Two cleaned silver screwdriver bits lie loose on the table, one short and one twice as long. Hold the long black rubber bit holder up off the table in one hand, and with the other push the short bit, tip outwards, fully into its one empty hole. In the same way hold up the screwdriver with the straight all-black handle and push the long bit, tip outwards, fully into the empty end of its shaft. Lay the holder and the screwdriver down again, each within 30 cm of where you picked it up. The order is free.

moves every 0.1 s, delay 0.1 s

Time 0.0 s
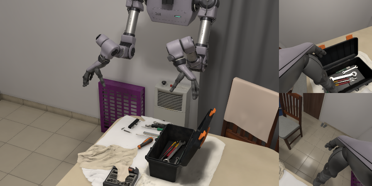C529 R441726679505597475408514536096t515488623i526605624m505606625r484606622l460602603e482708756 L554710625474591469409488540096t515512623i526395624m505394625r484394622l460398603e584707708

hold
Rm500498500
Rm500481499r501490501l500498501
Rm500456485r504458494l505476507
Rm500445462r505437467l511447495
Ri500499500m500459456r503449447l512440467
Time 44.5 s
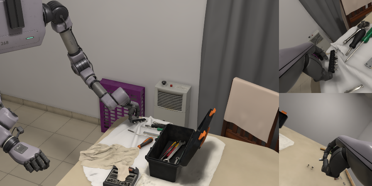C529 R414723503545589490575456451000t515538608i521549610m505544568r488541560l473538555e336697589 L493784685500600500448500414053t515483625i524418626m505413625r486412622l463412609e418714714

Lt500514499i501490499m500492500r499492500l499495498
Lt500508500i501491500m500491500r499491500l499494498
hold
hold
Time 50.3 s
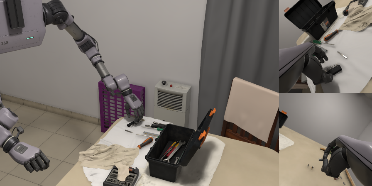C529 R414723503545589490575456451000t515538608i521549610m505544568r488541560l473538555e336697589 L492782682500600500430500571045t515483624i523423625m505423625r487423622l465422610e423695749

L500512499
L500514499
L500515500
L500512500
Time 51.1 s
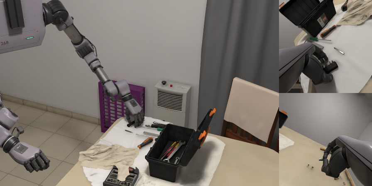C529 R414723503545589490575456451000t515538608i521549610m505544568r488541560l473538555e336697590 L492790682500600500430500571045t515483624i523423625m505423625r487423622l465422610e421701743

hold
Lt500497500i500504500m500503500r500504500l500502500
Lt500494500i499507500m500507500r501507500l501506500
Lt500490500i499510500m500510500r501510500l502508500
Lt500489500i499510500m500511500r501510500l502510500
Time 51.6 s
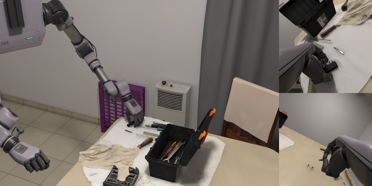C529 R414723503545589490575456451000t515538608i521549610m505544568r488541560l473538555e336697589 L492790682500600500430500571033t515477624i523430626m505429625r487430622l467428610e421701744

Lt500490500i499506500m500510500r500505500l502510500
Lt500501500i500502500m500501500r500501500l501505500
Lt500493499i499506499m500503499r500502499l501505500
Lt501487497i499509498m500505498r500503499l501505500
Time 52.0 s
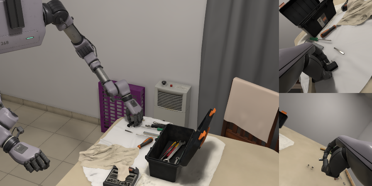C529 R414723503545589490575456451000t515538608i521549610m505544568r488541560l473538555e336697589 L492790682500600500430500571027t515476625i522433626m505434626r487434622l468436610e421701744

Lt501483496i499511497m500506498
hold
hold
hold
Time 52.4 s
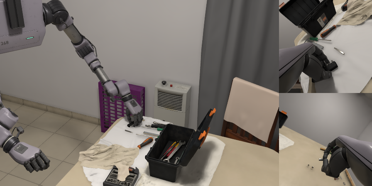C529 R414723503545589490575456451000t515538608i521549610m505544568r488541560l473538555e336697589 L492790682500600500430500571024t514474625i522435626m505435626r488435622l469441610e421701744

hold
hold
hold
hold
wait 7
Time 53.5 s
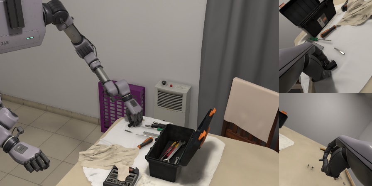C529 R414723503545589490575456451000t515538608i521549610m505544568r488541560l473538555e336697589 L492790682500600500430500571020t515471624i522437625m505436625r488435622l469441610e421701744

hold
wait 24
L499499501
L499497500
L500496500
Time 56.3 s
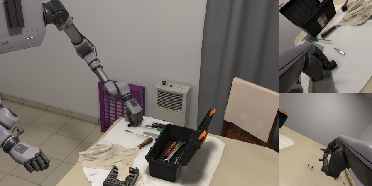C529 R414723503545589490575456451000t515538608i521549610m505544568r488541560l473538555e336697589 L492790682500600500430500571020t514471624i522437625m505436625r488435622l469441610e421700744

L501494500r500501500
L501493500r500501500
L500493500
L500494500r500501500
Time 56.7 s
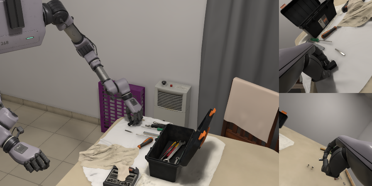C529 R414723503545589490575456451000t515538608i521549610m505544568r488541560l473538555e336697589 L492787682500600500430500571020t514471624i522437625m505436625r488437621l469441610e422699746

L500496500
L500497500r500501500
hold
Lr500501500
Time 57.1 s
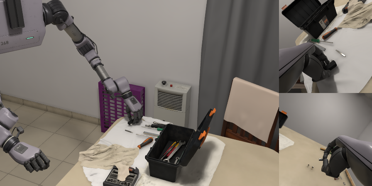C529 R414723503545589490575456451000t515538608i521549610m505544568r488541560l473538555e336697589 L492786682500600500430500571020t514471624i522437625m505435625r488438621l469441610e422698747

hold
hold
Lr500501500
hold
Lt502488497
Lr500501500
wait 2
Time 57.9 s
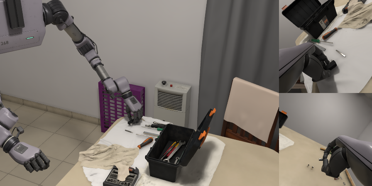C529 R414723503545589490575456451000t515538608i521549610m505544568r488541560l473538555e336697589 L492786682500600500430500571020t514471624i522437625m505435626r488440621l469441610e422698747

Lr500501500
hold
hold
L500498500r500501500
L500497500
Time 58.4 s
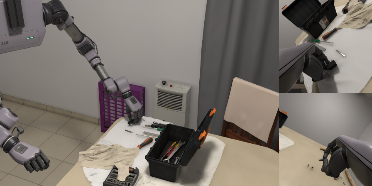C529 R414723503545589490575456451000t515538608i521549610m505544568r488541560l473538555e336697589 L492786682500600500430500571020t514471624i522437625m505435626r488440621l469441610e422698747

L500495501
L500493501
L500492501
L500492500
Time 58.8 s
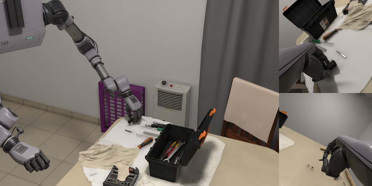C529 R414723503545589490575456451000t515538608i521549610m505544568r488541560l473538555e336697589 L492783682500600500430500571020t515471624i522437625m505435626r488441622l469441610e423696749

L500493500
L500495500
hold
hold
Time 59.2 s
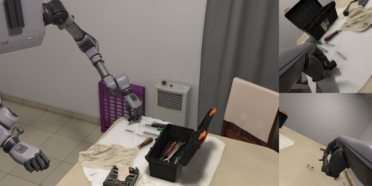C529 R414723503545589490575456451000t515538608i521549610m505544568r488541560l473538555e336697589 L492781682500600500430500571020t515471624i522437625m505435626r488441622l469441610e424695750

hold
hold
hold
L500501501500498500500
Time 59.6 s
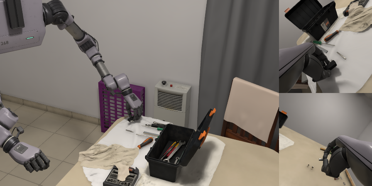C529 R414723503545589490575456451000t515538608i521549610m505544568r488541560l473538555e336697589 L492781682500600500430500571020t515471624i522437625m505435626r488441622l469441610e424695750

L500502501500494500500
L500504501500489500500
L501506501500485500500
L501507502500482500500
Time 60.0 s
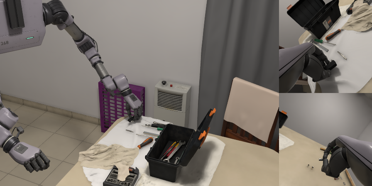C529 R414723503545589490575456451000t515538608i521549610m505544568r488541560l473538555e336697590 L492782682500600500422500563020t515471624i522437625m505435626r488441622l469441610e421698748

L502508502500480500500
L501510503500481500500
L501511502500483500500
L500510502501487500500
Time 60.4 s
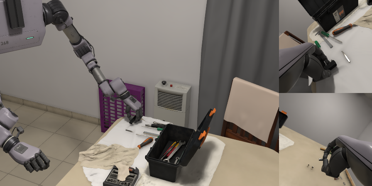C529 R414723503545589490575456451000t515538608i521549610m505544568r488541560l473538555e336697590 L493786683500600499408500539020t515471624i522437625m505435626r488441622l469441610e416703743

L500509501501491499500
L500507501500495499500
L500504500
hold
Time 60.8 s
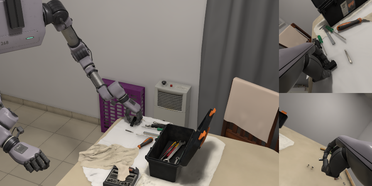C529 R414723503545589490575456451000t515538608i521549610m505544568r488541560l473538555e336697590 L493789684500600500404500527020t515471624i522437625m505436626r488441621l469441610e414705739

L500501500
hold
hold
L500500500
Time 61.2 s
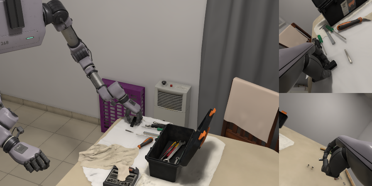C529 R414723503545589490575456451000t515538608i521549610m505544568r488541560l473538555e336697589 L493790684500600500404500527020t515471624i522437625m505436625r488441621l469441610e414705739

Lt501491498i500506499m500504499
Lt500497499i500502499m500501499
Lt500501500i500499500m500499500
Lr500499500l500499500
Lt500501500i500499500m500499500r500498500l500498500
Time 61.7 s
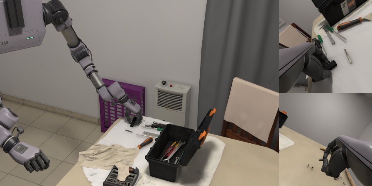C529 R414723503545589490575456451000t515538608i521549610m505544568r488541560l473538555e336697589 L493790684500600500404500527022t515472624i522435625m505435626r488441621l469441610e414705739

Lt500501500i500499500m500498500
Lt500503500i500497500m500496500r500496500l499496500
Lt500506500i501492500m500492500r499494500l499493500
Lt500509500i501487500m500490500r499487500l498490500
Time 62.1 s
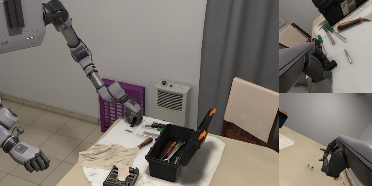C529 R414723503545589490575456451000t515538608i521549610m505544568r488541560l473538555e336697589 L493790684500600500404500527029t515475624i522432625m505430626r488437621l468436610e414705739

Li501488499r499487500l498491500
Li500495500l498491500
Lt500502500i500501500m500499500l499493500
hold
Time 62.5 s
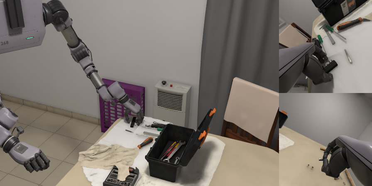C529 R414723503545589490575456451000t515538608i521549610m505544568r488541560l473538555e336697589 L493790684500600500404500527044t515482624i523422625m505423626r487424621l466425610e414705739

hold
L500497500
L500494500
L500489500500498500500
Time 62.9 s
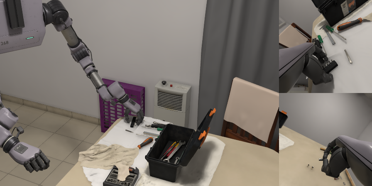C529 R414723503545589490575456451000t515538608i521549610m505544568r488541560l473538555e336697589 L493788684500600500404500527044t515482624i523424625m505423626r487424621l466423610e415705740

L500484500500496500500t500502500i500499500m500499500r500498500l500499500
L499484501500491500500t500505500i500495500m500496500r500495500l499495500
L499487502500485500500t500508500i501492500m500492500r499492500l499494500
L498492502500480501500t500510500i501490500m500490500r499490500l498491500
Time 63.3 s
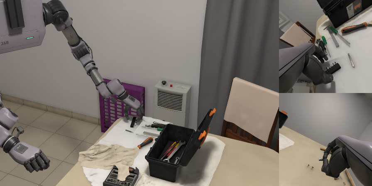C529 R414723503545589490575456451000t515538608i521549610m505544568r488541560l473538555e336697589 L493782684500600500401500514052t515487624i524419625m505419626r486419621l465418610e415704742

L498497502500476500500t500511500i501489500m500489500r499489500l498491499
L498499503500474500500t500512500i501489500m500489500r499489500l498491498
L497501503500473500500t500512500i501489500m500489500r499490500l498491497
L498501503501474500500t500511500i501491501m500489500r499492500l498492497
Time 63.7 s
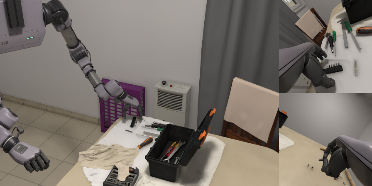C529 R414723503545589490575456451000t515538608i521549610m505544568r488541560l473538555e336697589 L492781686500600499403500476081t515501624i525405626m505405626r485405621l462407608e412708736

L498500503501474500500t500510499i501493500m500489500r499489500l498492496
L498500503500474500500t501510497i501490497m500489498r499488499
L498501503500474501500l499496498
L498500503501474501500
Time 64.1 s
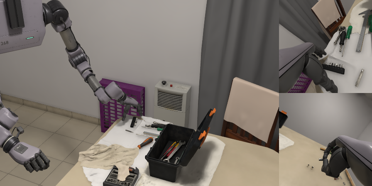C529 R414723503545589490575456451000t515538608i521549610m505544568r488541560l473538555e336697590 L491781687500600499420500440096t515513622i526393624m505392624r484392621l461401605e413711727

L498500502501474500500t500502499
L498500502500474500500l499498498
L498500503500475500500l499498498
L498500503501476500500
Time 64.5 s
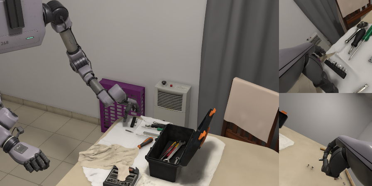C529 R414723503545589490575456451000t515538608i521549610m505544568r488541560l473538555e336697590 L490781688501600499449500414096t515515621i526391623m505391624r484391620l461399604e416713719

L498501503501479501500l500499499
L499500501500485501500
L500499501500491500500
L499500501501495500500l499497498
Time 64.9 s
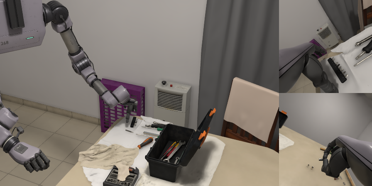C529 R414723503545589490575456451000t515538608i521549610m505544568r488541560l473538555e336697590 L489781689500600500471500404096t515515621i526391623m505391624r484391620l461402605e420713715

Ll499496498
hold
Ll499497498
L501501500l499498498
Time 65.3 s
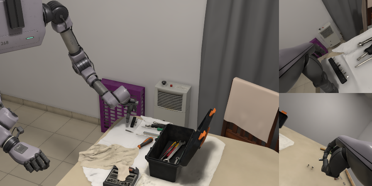C529 R414723503545589490575456451000t515538608i521549610m505544568r488541560l473538555e336697589 L489781689500600501473501404096t515515621i526391623m505391624r484391620l460398603e420713714

L503503499500498500500l499497498
L504506498501496500500
L506510498501494500500
L507513497501493500500
